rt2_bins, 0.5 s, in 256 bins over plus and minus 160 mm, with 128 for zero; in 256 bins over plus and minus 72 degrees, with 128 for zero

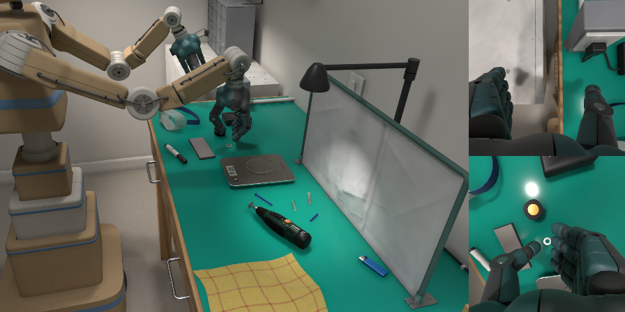R 685 -223 70, 0 14 -99, 97 -26 -3, 20, tips 0 -27 180, 43 19 183, 14 19 183, -14 19 183, -43 19 183. L 673 244 121, 42 0 -91, 0 -100 0, 156, tips 0 97 180, 43 -93 183, 14 -93 183, -14 -93 183, -43 -93 183. Camera 296 -1470 727, 27 82 -51, 96 -29 5

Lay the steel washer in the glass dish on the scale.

0 127 126 121 125 128 128 227 128 127 128 128 128 128 128 128 128 128 128 128 128 128 128 128 128 128 128 128 128 0 128 128 128 128 128 128 128 128 128 128 128 128 128 128 128
